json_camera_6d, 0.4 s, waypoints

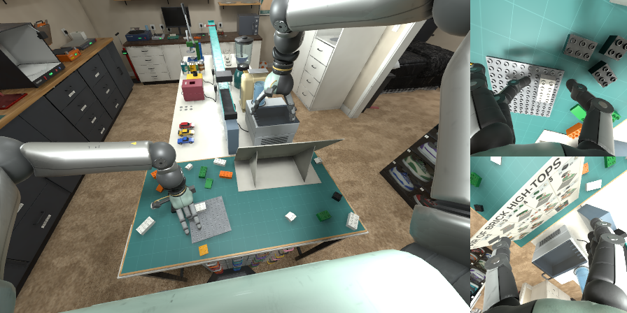R 143 -165 593, 0 66 75, -90 -33 28, 126, tips 0 -75 145, 23 74 147, 0 74 147, -23 74 147. L -197 212 650, 0 66 75, -42 -68 60, 59, tips 0 39 145, 23 -98 133, 0 -38 146, -23 -98 133. Base. Camera 696, 0 -65 -76
{"right": {"position": [0.143, -0.165, 0.593], "rotation": [-0.433, 0.678, -0.594, -0.901, -0.327, 0.284], "gripper": 0.126, "thumb": [0.000, -0.075, 0.145], "index": [0.023, 0.074, 0.147], "middle": [0.000, 0.074, 0.147], "ring": [-0.023, 0.074, 0.147]}, "left": {"position": [-0.197, 0.212, 0.650], "rotation": [-0.910, 0.310, -0.277, -0.416, -0.683, 0.601], "gripper": 0.059, "thumb": [0.000, 0.039, 0.145], "index": [0.023, -0.098, 0.133], "middle": [0.000, -0.038, 0.146], "ring": [-0.023, -0.098, 0.133]}, "base": [0.000, 0.000, 0.000]}

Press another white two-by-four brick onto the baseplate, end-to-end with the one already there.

{"right": {"position": [0.146, -0.167, 0.595], "rotation": [-0.390, 0.704, -0.593, -0.921, -0.293, 0.258], "gripper": 0.126, "thumb": [0.000, -0.075, 0.145], "index": [0.023, 0.074, 0.147], "middle": [0.000, 0.074, 0.147], "ring": [-0.023, 0.074, 0.147]}, "left": {"position": [-0.335, 0.246, 0.616], "rotation": [-0.639, 0.590, -0.494, -0.769, -0.484, 0.417], "gripper": 0.060, "thumb": [0.000, 0.039, 0.144], "index": [0.023, -0.103, 0.129], "middle": [0.000, -0.038, 0.147], "ring": [-0.023, -0.102, 0.129]}, "base": [0.000, 0.000, 0.000]}
